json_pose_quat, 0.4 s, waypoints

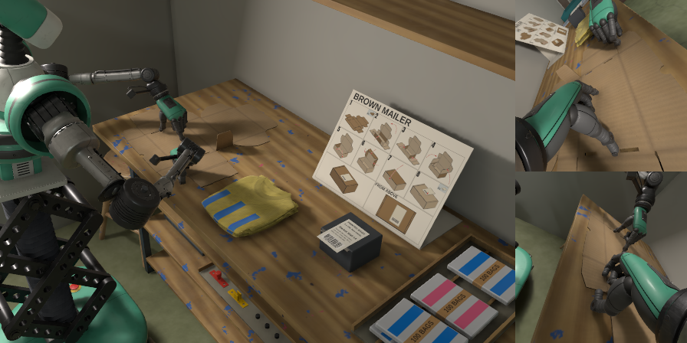R 407 -152 -1, 5 16 -99, 30 94 17, 17, tips 17 24 106, 17 69 108, 6 43 74, -10 40 66, -22 38 60. L 507 50 10, 1 -2 -100, -17 98 -2, 79, tips 14 19 118, 15 -106 123, 6 -44 74, -10 -40 66, -22 -39 60. Base. Camera -304 -1476 1060, 50 65 -58, 79 -61 0
{"right": {"position": [0.407, -0.152, -0.001], "rotation": [0.012, 0.152, 0.985, 0.085], "gripper": 0.017, "thumb": [0.017, 0.024, 0.106], "index": [0.017, 0.069, 0.108], "middle": [0.006, 0.043, 0.074], "ring": [-0.010, 0.040, 0.066], "little": [-0.022, 0.038, 0.060]}, "left": {"position": [0.507, 0.050, 0.010], "rotation": [0.006, -0.087, 0.996, -0.010], "gripper": 0.079, "thumb": [0.014, 0.019, 0.118], "index": [0.015, -0.106, 0.123], "middle": [0.006, -0.044, 0.074], "ring": [-0.010, -0.040, 0.066], "little": [-0.022, -0.039, 0.060]}, "base": [0.000, 0.000, 0.000]}

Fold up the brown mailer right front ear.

{"right": {"position": [0.409, -0.144, 0.008], "rotation": [0.010, 0.153, 0.984, 0.089], "gripper": 0.002, "thumb": [0.018, 0.031, 0.105], "index": [0.017, 0.070, 0.108], "little": [-0.021, 0.038, 0.060]}, "left": {"position": [0.506, 0.050, 0.001], "rotation": [0.000, -0.087, 0.996, 0.000], "gripper": 0.077, "thumb": [0.016, 0.016, 0.120], "index": [0.017, -0.112, 0.120], "middle": [0.006, -0.043, 0.075], "little": [-0.021, -0.039, 0.060]}}
